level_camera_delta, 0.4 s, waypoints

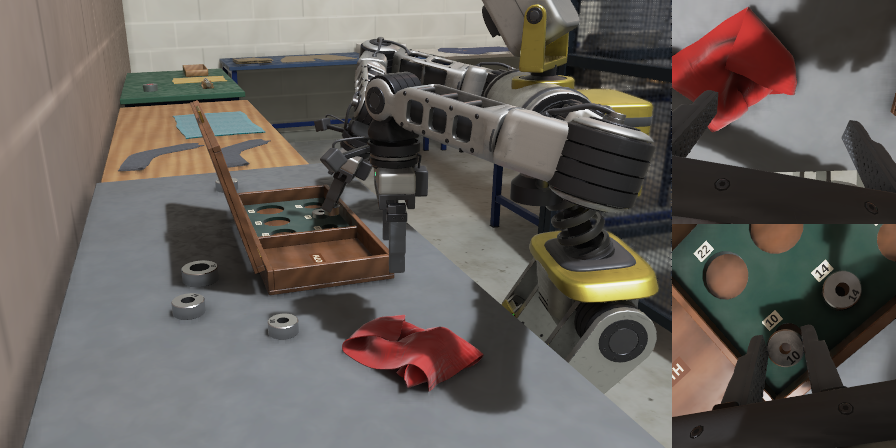R -19 399 1250, -41 91 11, 25 0 97, 31. L 73 338 849, 0 100 0, 0 0 100, 110. Base. Camera 470, -1 34 94, 100 2 0

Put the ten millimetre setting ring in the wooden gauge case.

R494529502500500500490 L500500500
